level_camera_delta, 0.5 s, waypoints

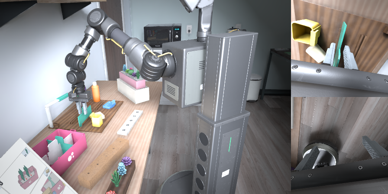R 434 568 1584, 0 100 0, 90 0 44, 110. L -369 528 1031, 0 100 0, -98 0 20, 22. Camera 604, -2 40 92, 100 4 0

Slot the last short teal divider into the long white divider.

R500500500 L500500500500500500492
